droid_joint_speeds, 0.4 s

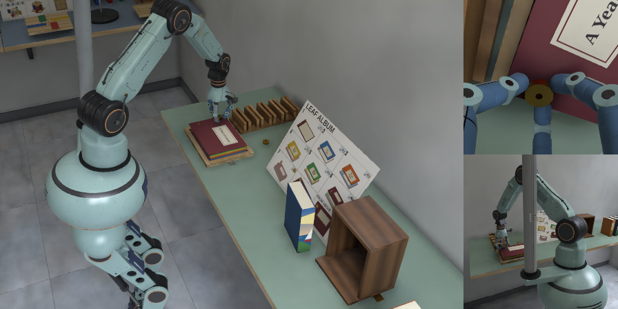R joints -37 42 96 -6 37 -142, 409 321 61, 0 0 -100, -100 -6 0, 24, tips 0 -22 147, 17 9 147, -15 11 147. Torso joints 293. Base. Camera 73 -1390 1198, 18 77 -61, 97 -22 0

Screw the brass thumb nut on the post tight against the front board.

[0.00, 0.00, 0.01, 0.00, -0.02, 2.22, 0.97, 0.000, 0.042, -0.017, -0.045, -0.027, -0.026, 0.035, -0.022, -0.026, 0.000, 0.000, 0.000, 0.000]
